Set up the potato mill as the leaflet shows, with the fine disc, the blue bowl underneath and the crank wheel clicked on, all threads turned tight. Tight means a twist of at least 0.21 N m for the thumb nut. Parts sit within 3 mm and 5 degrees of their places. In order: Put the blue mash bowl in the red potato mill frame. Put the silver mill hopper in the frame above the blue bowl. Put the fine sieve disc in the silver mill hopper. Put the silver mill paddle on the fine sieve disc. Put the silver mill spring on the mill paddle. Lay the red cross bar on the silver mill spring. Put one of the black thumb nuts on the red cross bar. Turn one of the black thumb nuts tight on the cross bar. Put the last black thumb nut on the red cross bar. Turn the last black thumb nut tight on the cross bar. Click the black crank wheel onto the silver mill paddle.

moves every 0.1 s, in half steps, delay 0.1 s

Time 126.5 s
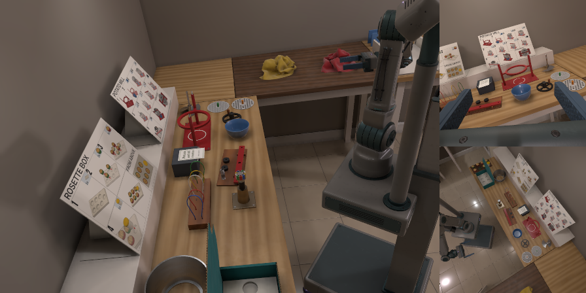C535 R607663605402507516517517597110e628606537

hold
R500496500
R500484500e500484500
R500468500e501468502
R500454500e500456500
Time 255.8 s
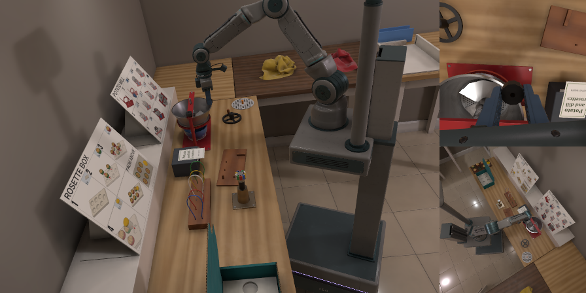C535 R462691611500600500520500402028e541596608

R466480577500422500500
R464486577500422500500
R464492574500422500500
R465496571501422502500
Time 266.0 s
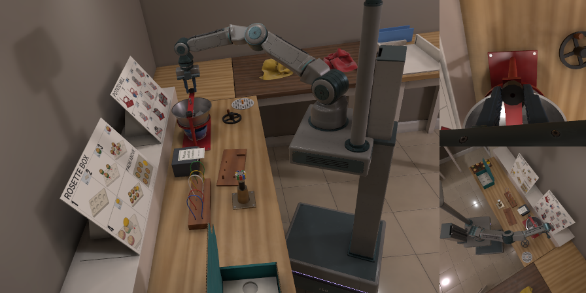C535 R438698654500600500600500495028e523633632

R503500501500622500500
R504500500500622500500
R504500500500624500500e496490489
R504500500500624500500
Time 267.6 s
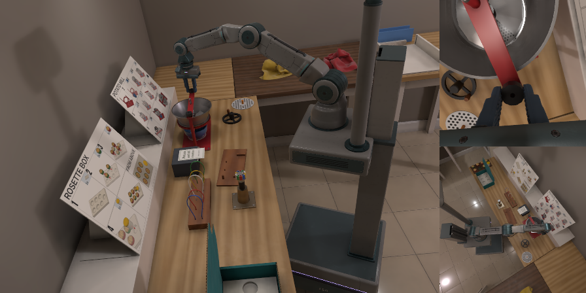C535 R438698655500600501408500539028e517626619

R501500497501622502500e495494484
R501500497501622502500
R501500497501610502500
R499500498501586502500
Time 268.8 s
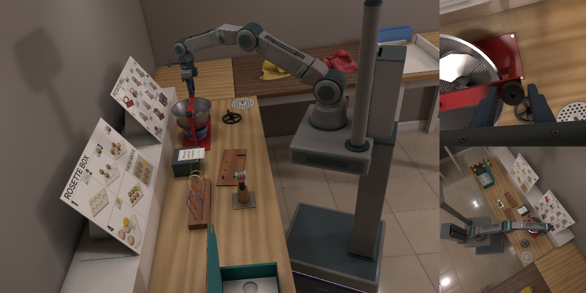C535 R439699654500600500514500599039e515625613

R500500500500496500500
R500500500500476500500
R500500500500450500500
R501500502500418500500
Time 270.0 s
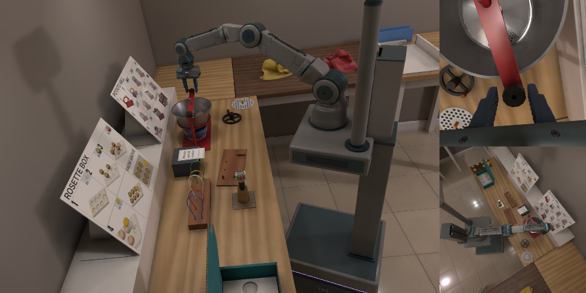C535 R439698654500600501400500508039e518625620

R501500502499378498500
R500500500499378498500e509512523
R499500498500378500500
R500500500500378500500
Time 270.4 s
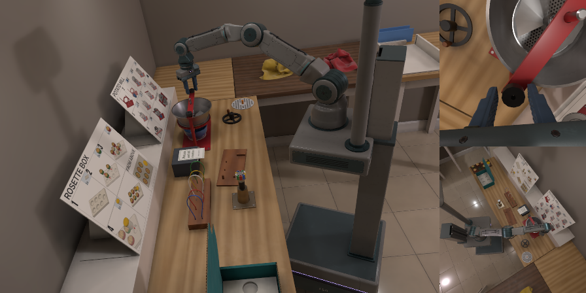C535 R439698654500600501430500429039e520627624

R500498500499378498500
R502500499499378498500
R500502500500378500500
R500502500500378500500
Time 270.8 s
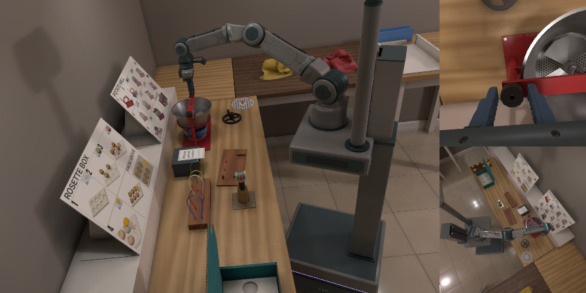C535 R438698654500600500509500400039e521629627

R500500500500376500500e507514519
R499500498499376498500
R500500500500378500500
R499500498500378500500
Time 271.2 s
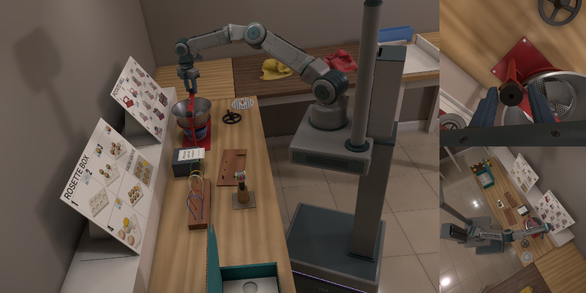C535 R438699654500600500583500444039e523631631

R500498500500382500500
R500500500500402500500e505512513
R500500500500428500500
R502500499500460500500
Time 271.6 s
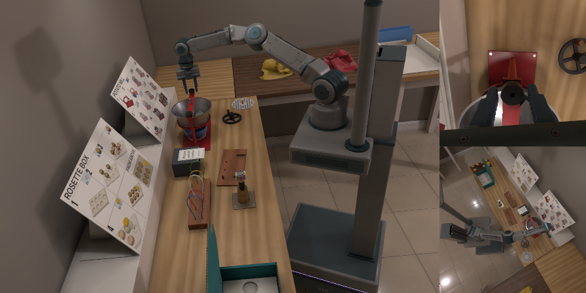C535 R438698654500600500598500520039e524633633

R500498500500486500461
hold
hold
hold
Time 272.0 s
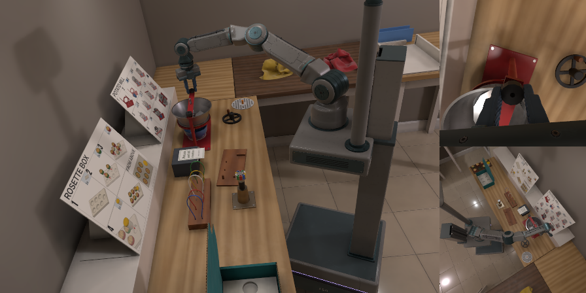C535 R438698654500600500593500537028e524634634

R500500500500504500500
R500500500500524500500
R500500500500550500500
R500500500500584500500
R501500502500608500500
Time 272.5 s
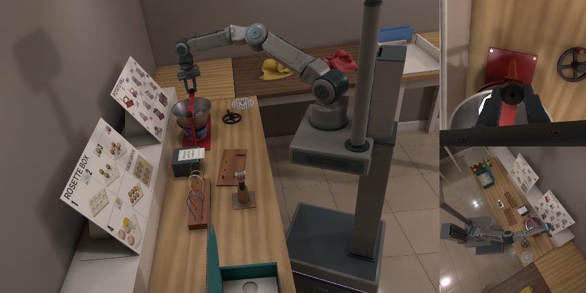C535 R438698654500600500598500521028e524633633

R501500502500620500500e497492490
R503500501500622500500
R503500501500622500500
R504500500500622500500
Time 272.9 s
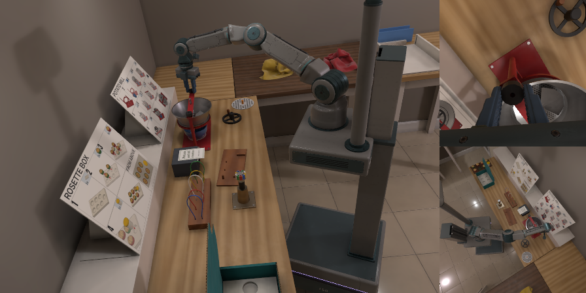C535 R438698654500600500583500444028e522631630

R504500500503624501500
R506500499502624499500
R506500499502622499500e497490488
R508500498502622499500
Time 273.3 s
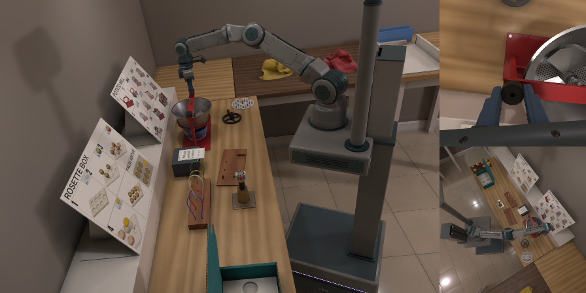C535 R438698654500600500510500401028e521629627

R508500498502622499500
R507500496500622500500
R507500496500622500500
R507500496500624500500
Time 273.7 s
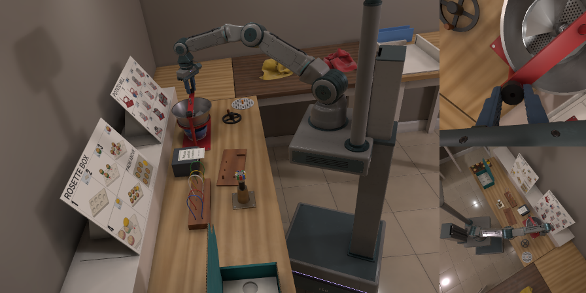C535 R438699655499600500431500428028e520627624

R506500494500624500500
R506500494500622500500
R504500495500622500500e494496485
R504500495500622500500
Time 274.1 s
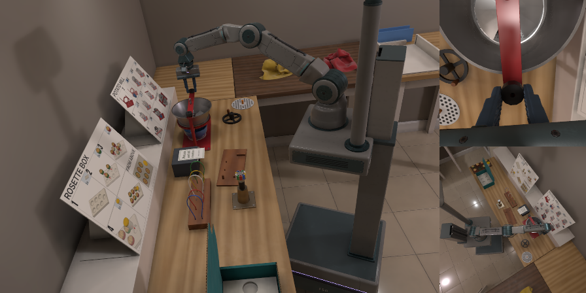C535 R438699655500600501400500507028e518626620

R501500495500622500500
R501500495501622502500
R500500496501622502500
R501500497501618502500
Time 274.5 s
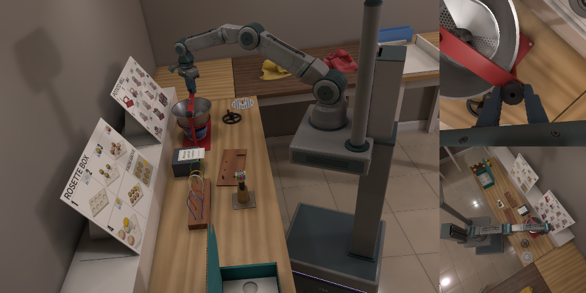C535 R439699655500600500441500581028e516625617

R499500498501598502500
R499500498501572502500
R499500498503540501500
hold
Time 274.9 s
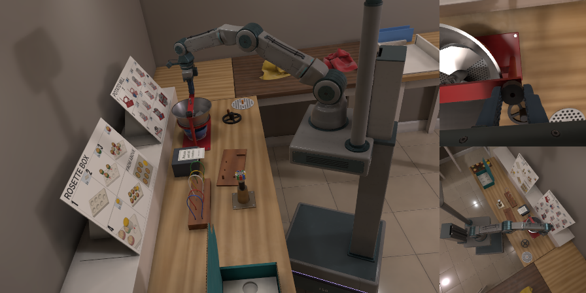C535 R439699655500600500507500600028e514625613

hold
R498500501503500501500
hold
R498500501503500501511
hold
